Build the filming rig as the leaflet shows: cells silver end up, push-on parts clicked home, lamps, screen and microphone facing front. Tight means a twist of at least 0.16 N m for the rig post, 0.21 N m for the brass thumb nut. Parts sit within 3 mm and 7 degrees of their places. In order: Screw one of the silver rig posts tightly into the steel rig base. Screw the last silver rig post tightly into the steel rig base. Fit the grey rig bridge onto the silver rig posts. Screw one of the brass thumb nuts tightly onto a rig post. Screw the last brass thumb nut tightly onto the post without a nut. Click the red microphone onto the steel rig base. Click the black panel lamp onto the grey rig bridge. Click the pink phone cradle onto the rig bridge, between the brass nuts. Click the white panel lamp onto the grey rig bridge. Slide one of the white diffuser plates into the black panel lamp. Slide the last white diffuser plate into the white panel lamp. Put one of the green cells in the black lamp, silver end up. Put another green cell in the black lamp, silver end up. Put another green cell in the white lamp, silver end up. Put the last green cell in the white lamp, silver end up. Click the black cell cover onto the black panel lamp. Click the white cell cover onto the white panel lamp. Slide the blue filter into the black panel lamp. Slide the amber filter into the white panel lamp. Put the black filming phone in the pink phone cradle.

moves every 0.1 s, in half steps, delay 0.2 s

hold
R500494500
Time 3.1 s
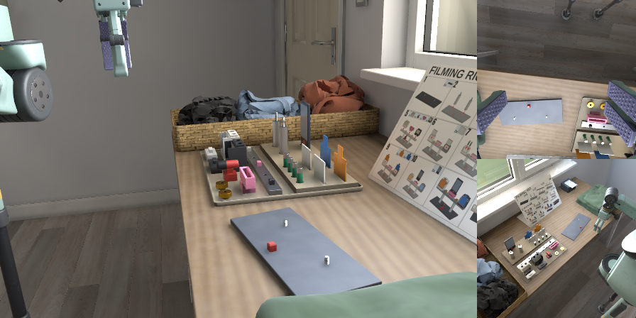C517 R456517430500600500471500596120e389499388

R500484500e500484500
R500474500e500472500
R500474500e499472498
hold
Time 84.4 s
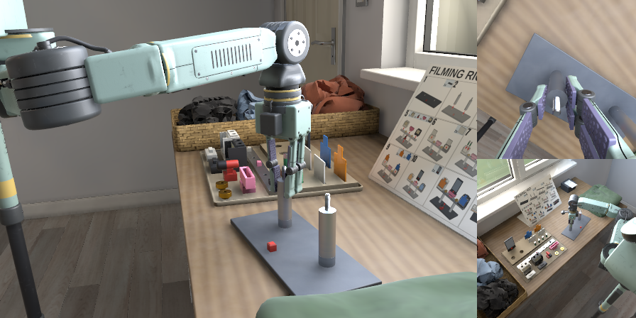C517 R522570439499600500558500418024e448516387

R502500499500606500500
R502500499500604500500
R502500499500604500500
R502500499500604500500
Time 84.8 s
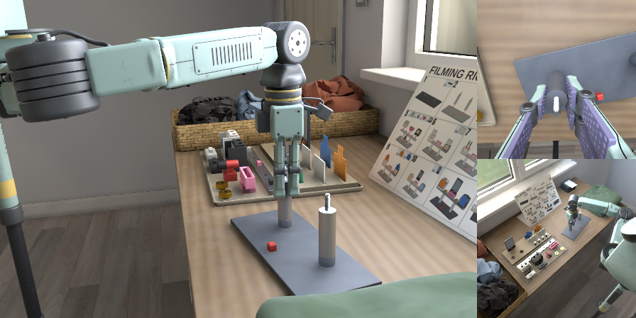C517 R522570439500600500493500400024e448514387

R502500499500604500500
R500500500500470500500
hold
hold
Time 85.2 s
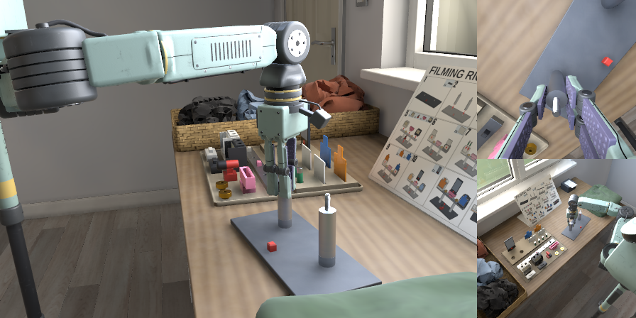C517 R522571439500600501461500408024e448512387

hold
R500500500500500500500
R500500500500508500500
R500500500500528500500
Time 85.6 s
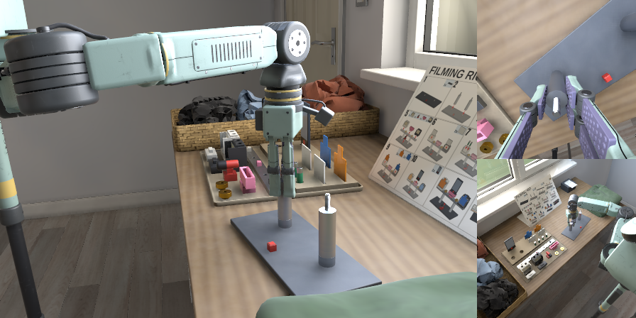C517 R522571439500600500469500405024e448512387

R500500500500548500500
R500500500500554500500
R500500500500556500500
R500500500500554500500
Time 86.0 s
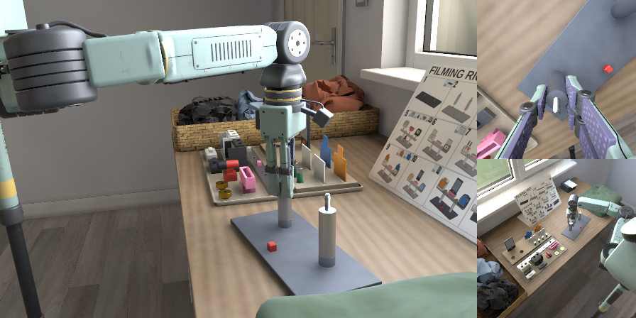C517 R522571439500600501444500417024e447511387

R500500500500556500500
R500500500500556500500e500500500
R500500500500548500500
R500500500500528500500
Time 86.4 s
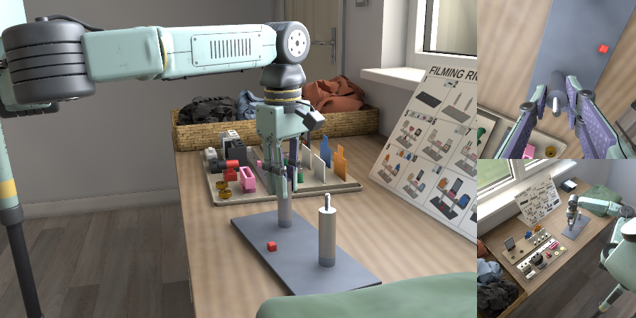C517 R522571439500600500416500445025e447510387

hold
hold
R500500500500502500517
hold
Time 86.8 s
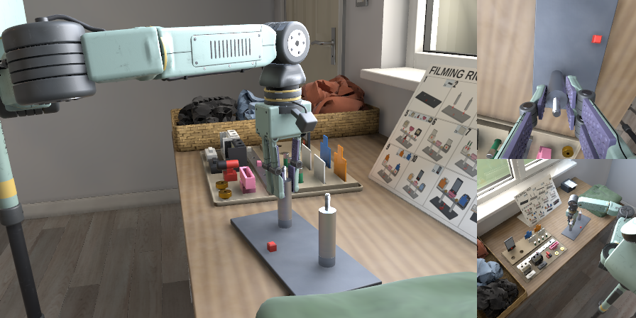C517 R522571439500600500410500455024e447510387

hold
hold
hold
hold
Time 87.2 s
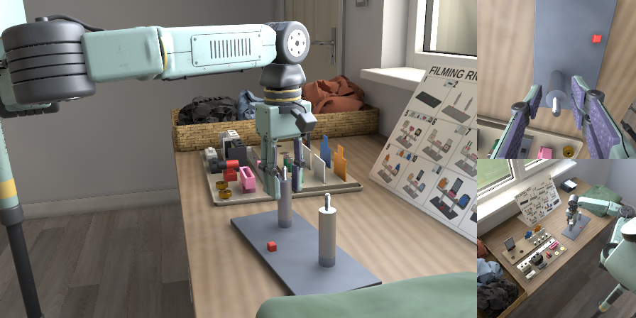C517 R522571439500600500410500456041e447510387

hold
R500498500
hold
R500478500
R498452501500498500500
R498426511500488500500
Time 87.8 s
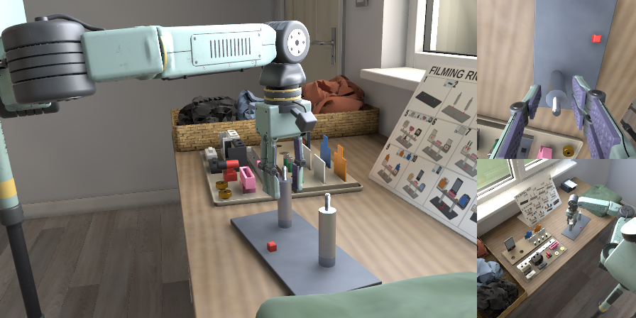C517 R522567439500600500410500456042e447509387

R498414526500474500500
R495432549500454500500
R493466568501436502500
R494492579501426502500
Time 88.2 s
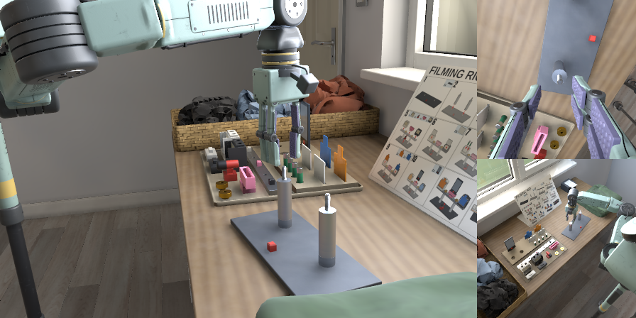C517 R521552446501600501424501435042e449502390

R493504582500422500500
R490508582500422500500
R492512581500424500500
R492516581500422500500
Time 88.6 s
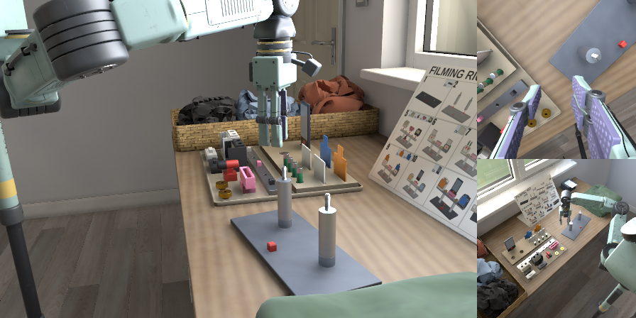C517 R520552462500600500466500406041e458503397

R492516578502424499500
R492514581502422499500e544524540
R493514582502422499500
R491516583500422500500
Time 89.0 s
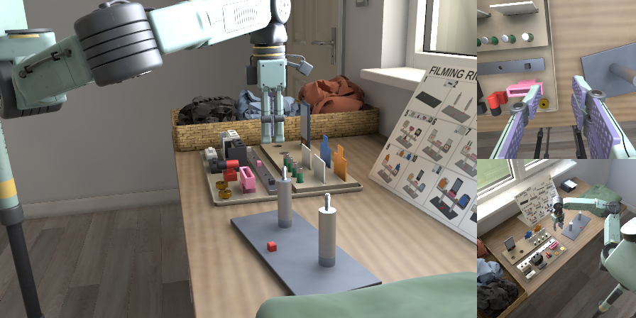C517 R518555479500600500522500402042e467507405

R492514581500424500500
R492514581502422499500
R493514582502422499500
R492514581500424500500
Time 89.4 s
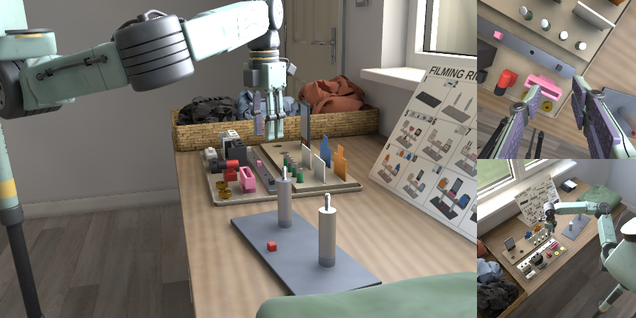C517 R516559497500600500573500431042e476510416

R492516581500422500500
R492520578502422499500
R491526579502424499500
R492544563502440499500
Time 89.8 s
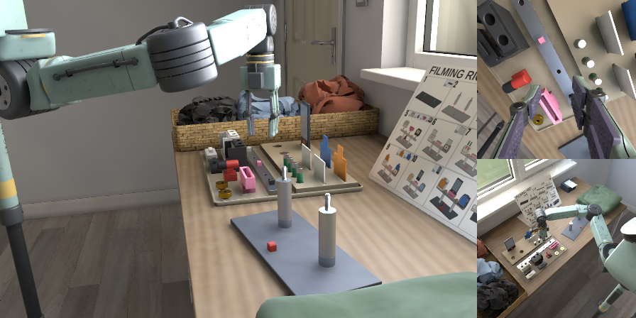C517 R514563516499600500599501490041e484513430

R495562547502458499500
R499570523502478499500
R500566507e503542501
R500546500
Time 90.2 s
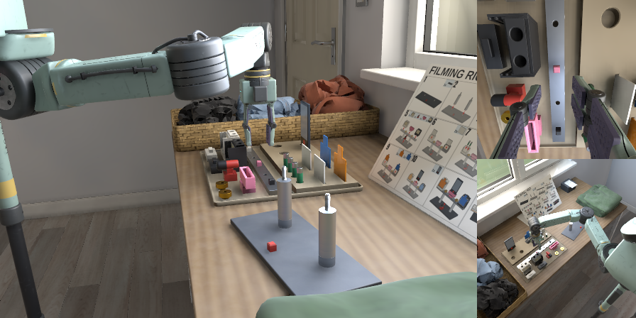C517 R513574524500600500599500516042e487519438

R499520498500500500500
hold
R500498500
hold
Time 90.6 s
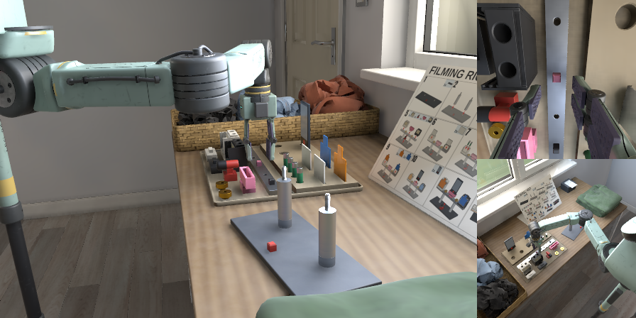C517 R513580524500600500599500517042e487523438

hold
R500516500
R502532499
R502538499
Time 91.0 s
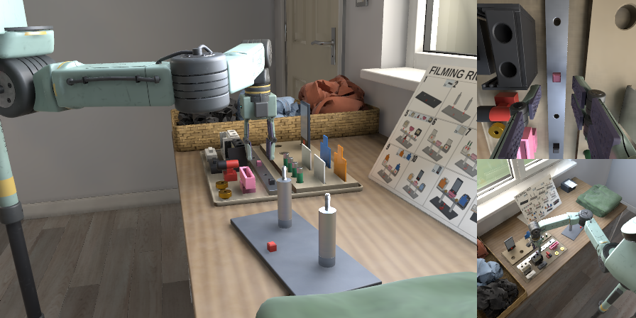C517 R513582524500600500599500517041e487524438

R500534500
R500520500
hold
hold
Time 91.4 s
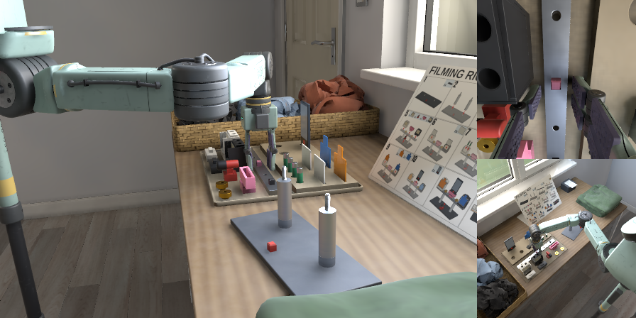C517 R514588524500600500599500517042e487527438

R500500500500500500477
hold
hold
hold
hold
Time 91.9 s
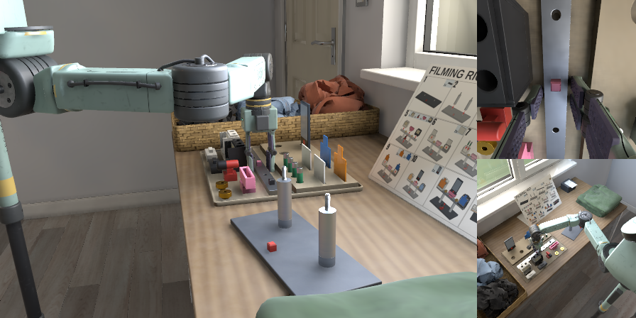C517 R514588524500600500599500517031e487527438

hold
hold
hold
hold
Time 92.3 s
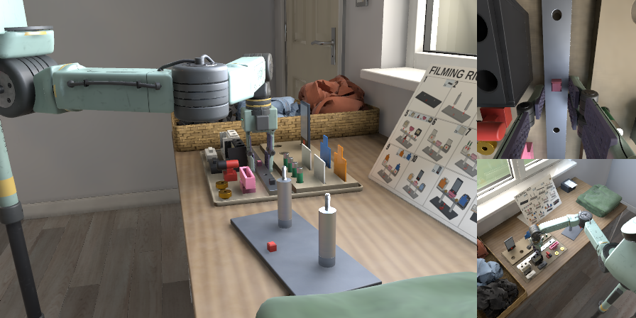C517 R514588524500600500599500517029e487527438

hold
R500480500
R500458500
R500422500
R499394496
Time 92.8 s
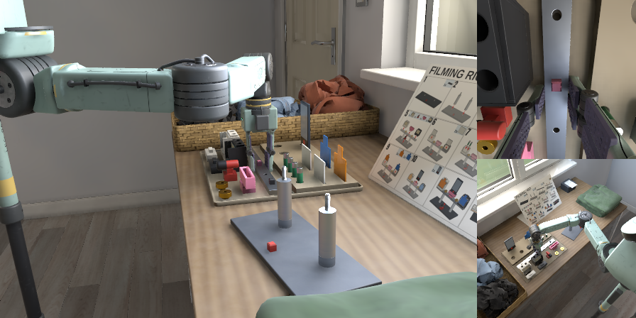C517 R514586524500600500599500517029e487525438

R504398473
R507418447500498500500
R513434416500496500500
R517440394500494500500e460466416
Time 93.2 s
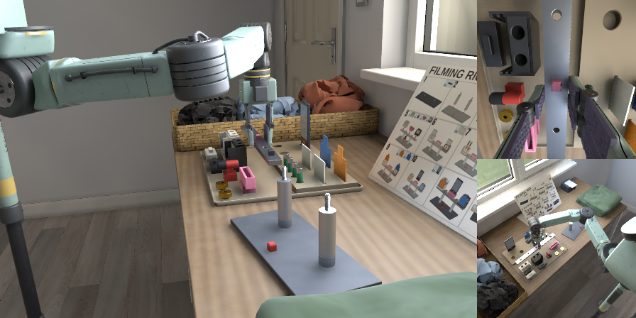C517 R514566521500600500599500517029e485515434

R518446381501494502500e450458413
R519450378500494500500e448464420
R519464376498494501500e440460422
R519478376498494501500e439468428
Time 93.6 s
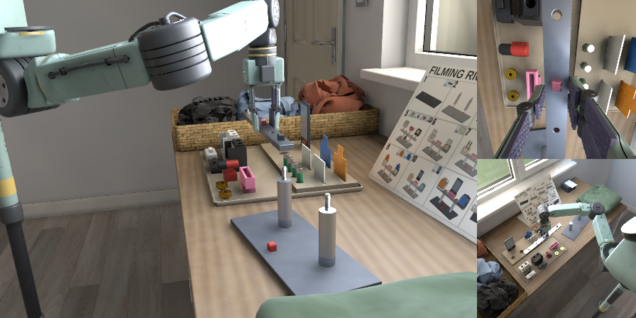C517 R518553494500600501597499522029e476508415

R519488368500496500500e437486429
R520494370500494500500
R520498370500494500500
R520500373500494500500
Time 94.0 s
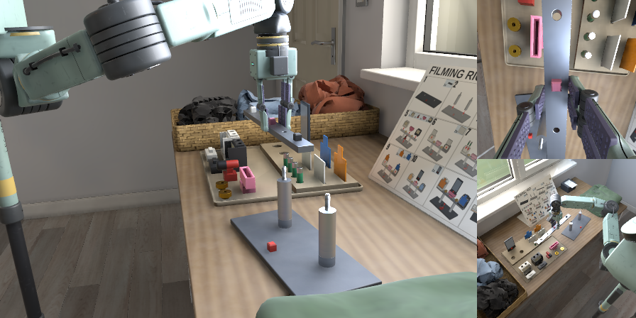C517 R522550470500600501596500526029e462504400

R519500371498494501500e450502459
R519500371497494499500e449480467
R520502373499496498500e455482473
R519510378500496500500
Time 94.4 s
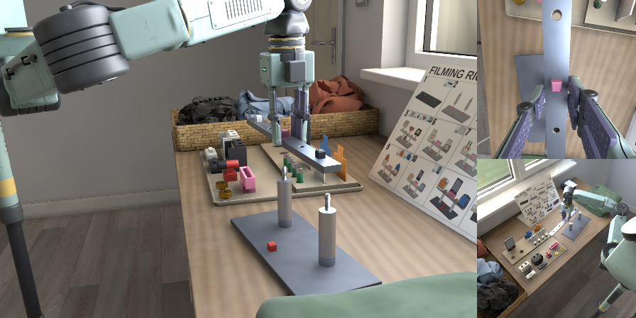C517 R526550439499600501595500532029e451504391

R516522409500496500500
R508532444
R503522476
hold
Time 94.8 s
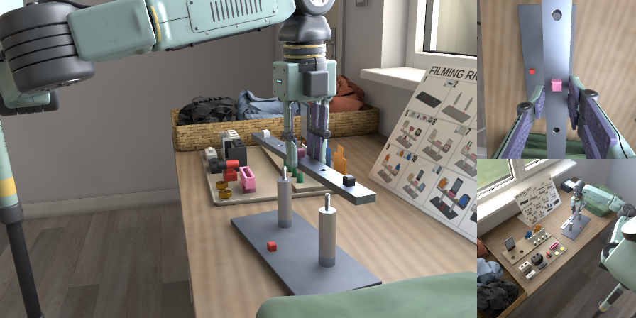C517 R529554420499600501594500535029e446507387

R500498500
hold
hold
R500498500
R500502500
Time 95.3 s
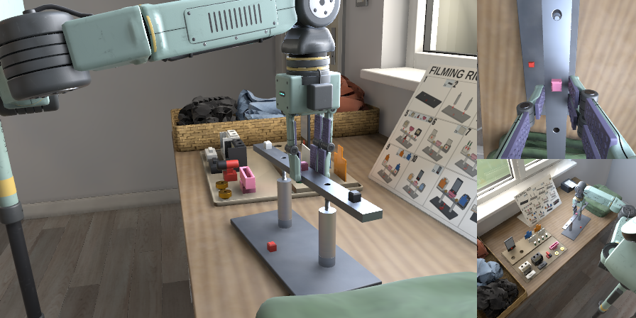C517 R530556418500600501594500535029e446507387

R500506500
R500508500
R500508500
R500508500
R500508500
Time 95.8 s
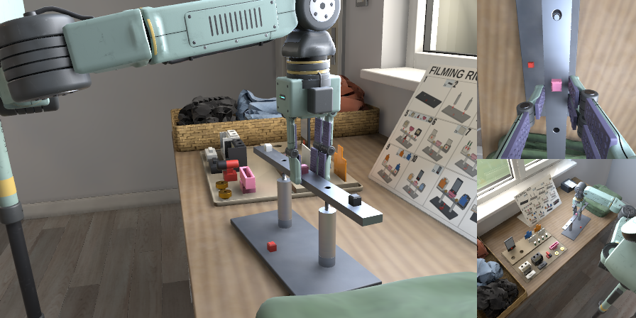C517 R530558418500600501594500535029e446508386

R501508502
R501508502
R498508501
R498508501
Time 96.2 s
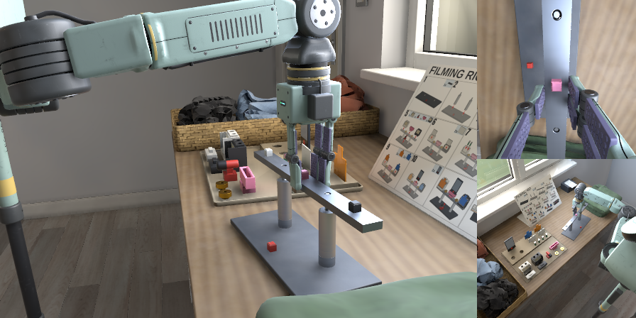C517 R530560418500600501594500535029e446510386

R500508500
R500508500
R500508500
hold
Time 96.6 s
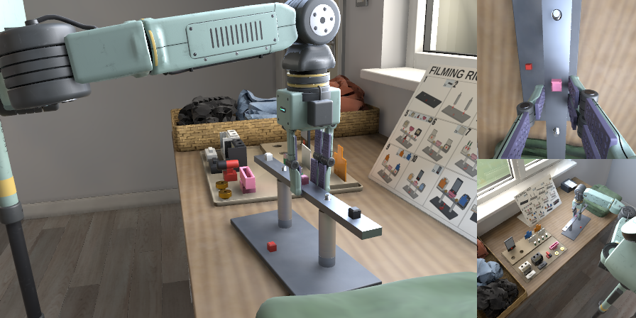C517 R530563418500600501594500535029e446511386

hold
R500502500500500500510
R500502500500500500508
hold
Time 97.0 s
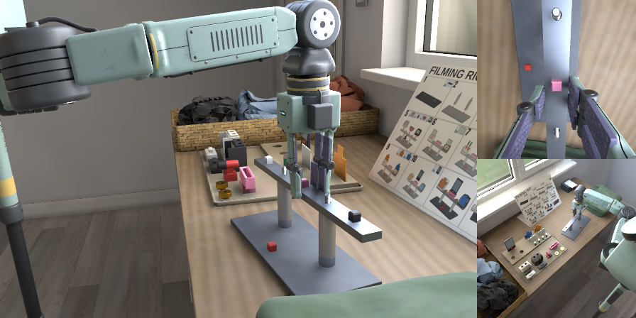C517 R530564418500600500594500535029e446511386

hold
R499496498
R499474498
R499452503500498500500
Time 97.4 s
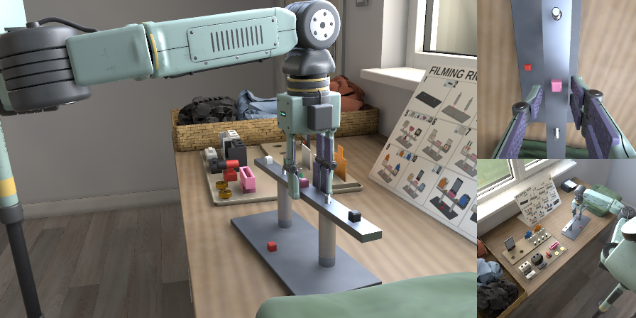C517 R530564418500600500594500535038e446511386

R489444520500490500500
R477452540500482500500
R460468569500470500500
R446482595500458500500
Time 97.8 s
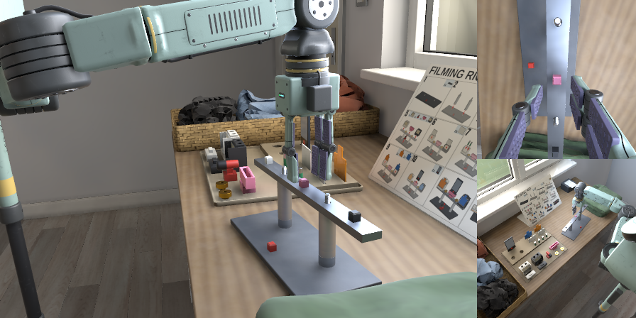C517 R528554420500600500592500539038e445506387

R438492608500452500500
R434498610501452502500
R436500609501452502500
R438504608501452502500
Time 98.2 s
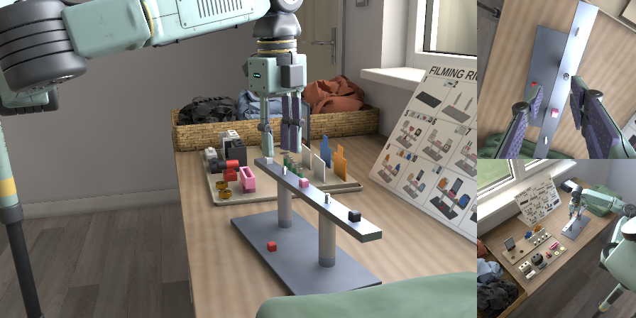C517 R516551441501600500576500565038e445504387

R438522605501454502500
R443544597501456502500
R449568588501460502500
R455582579503466501500
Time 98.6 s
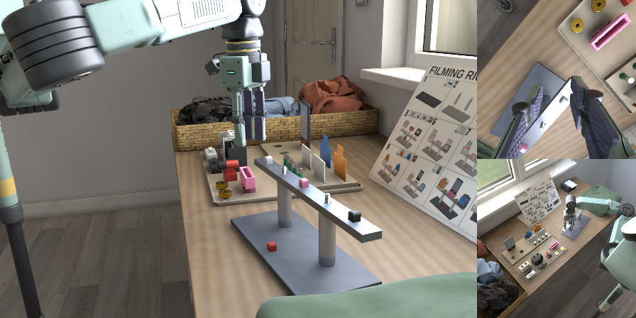C517 R503554463500600499549500587038e452506391

R461588567503472501500
R468588553501476502500
R481580530501486502500
R494564509
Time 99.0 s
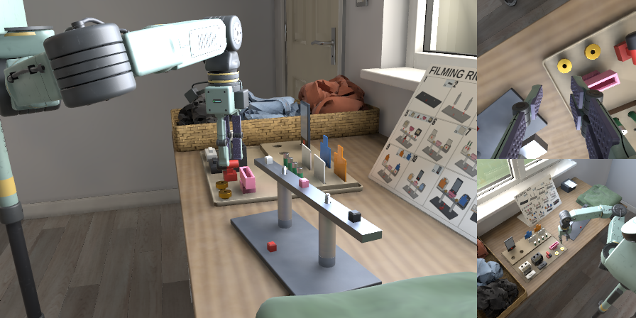C517 R493574480500600500524500597038e460514396

R498538501502500499500
R500512500
hold
hold
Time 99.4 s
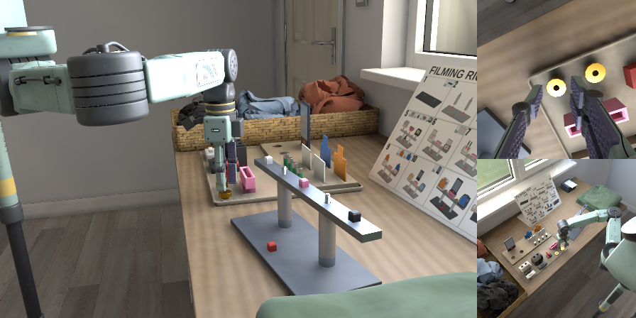C517 R492583482500600500522500597038e461519396

R503510501
R503520501
R503524501
R500522500
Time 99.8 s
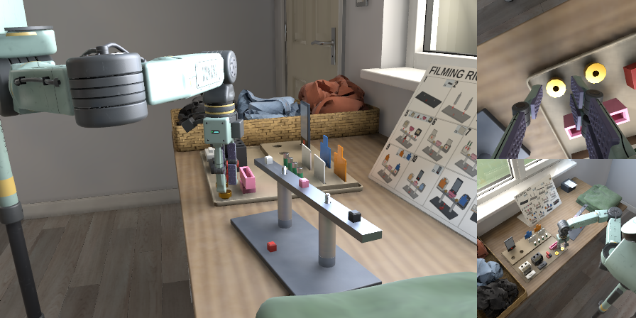C517 R493584482500600500523500597038e461520396

R500512500
R500504500
R500500500
hold
